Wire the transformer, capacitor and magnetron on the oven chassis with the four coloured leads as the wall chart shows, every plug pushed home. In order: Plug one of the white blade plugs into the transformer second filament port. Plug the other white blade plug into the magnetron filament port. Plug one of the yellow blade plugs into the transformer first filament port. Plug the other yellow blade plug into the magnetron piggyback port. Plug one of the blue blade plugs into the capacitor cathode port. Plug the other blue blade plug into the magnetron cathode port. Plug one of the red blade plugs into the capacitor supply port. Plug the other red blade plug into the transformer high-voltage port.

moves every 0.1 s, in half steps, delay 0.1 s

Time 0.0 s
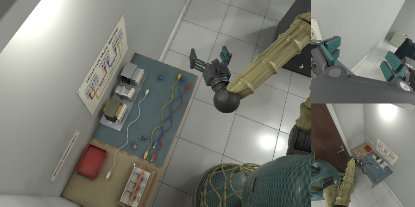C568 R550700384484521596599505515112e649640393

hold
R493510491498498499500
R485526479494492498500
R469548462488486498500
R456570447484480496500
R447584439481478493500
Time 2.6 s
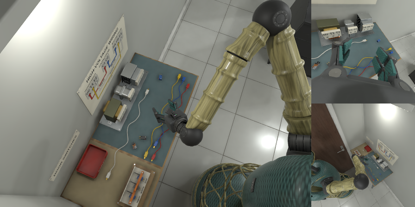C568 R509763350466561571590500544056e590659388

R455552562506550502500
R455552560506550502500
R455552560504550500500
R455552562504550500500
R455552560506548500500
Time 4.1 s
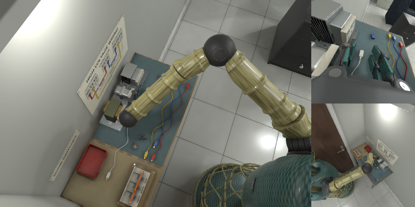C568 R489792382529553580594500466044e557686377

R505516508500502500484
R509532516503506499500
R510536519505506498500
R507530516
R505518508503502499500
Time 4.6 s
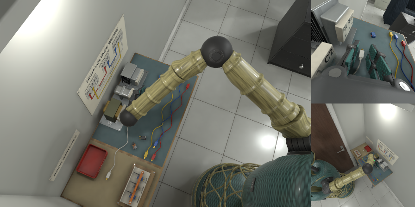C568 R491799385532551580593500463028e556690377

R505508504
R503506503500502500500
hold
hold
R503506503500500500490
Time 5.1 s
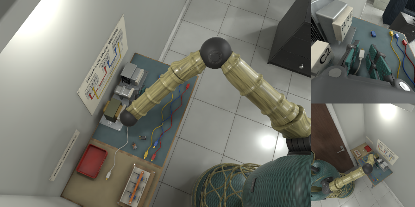C568 R491800386533550580592500462028e555691377

R503506503500500500490
R500506504500500500473
hold
hold
hold
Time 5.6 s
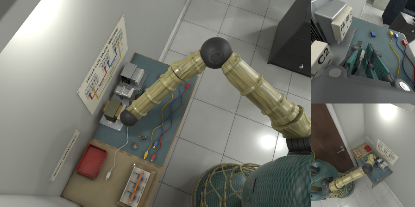C568 R491800386533550580592500462013e555692377

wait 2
R496486494498496499500
R491462484497490501500
R488432470495484502500
R487414461493478502500
R486408458492468503500
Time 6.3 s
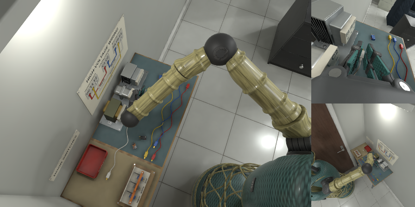C568 R489787380523553581596500473013e560681376

R487412461493458502500
R491420462493450502500
R494428461494446500500
R495438464494444500500
R494450466496442500500
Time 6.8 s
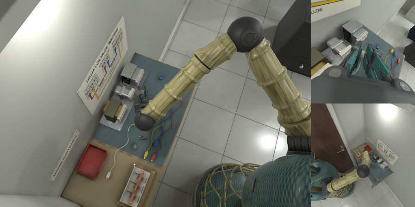C568 R486766370484559579598500519013e577663380

R495470464497442501500
R495490462500442500500
R494512461504442501500
R493532463505442504500
R493550463504442506500
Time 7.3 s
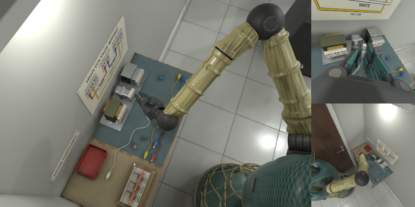C568 R485764360448558563577500564013e588659387

R492562465505444508500
R486574471505448510500
R478578479503456508500
R472568494502472505500
R472552506500488504500
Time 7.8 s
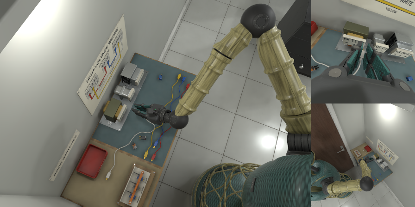C568 R480783352421551534539500592013e589674399

R480534507
R488518504
R495506502
hold
hold
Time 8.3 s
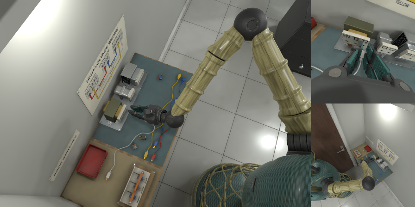C568 R477788354420550532538500593013e586679400

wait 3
R497500501
R493500502
R490500503
R490502503
R490502503
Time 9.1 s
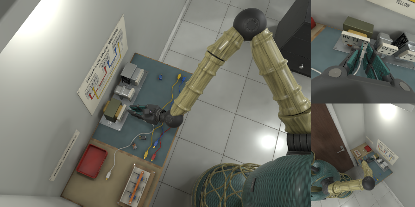C568 R476788354420550533538500593013e586679400

R490500505
R490498505
R490498503
R490500503
R489500502
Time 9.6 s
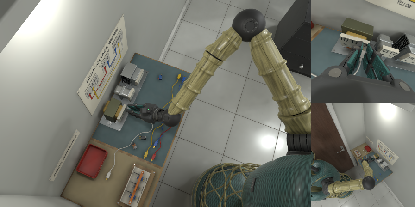C568 R473788355420550532538500593013e585679400

R488500504
R484500507
R484500507
R482500508
R482500508
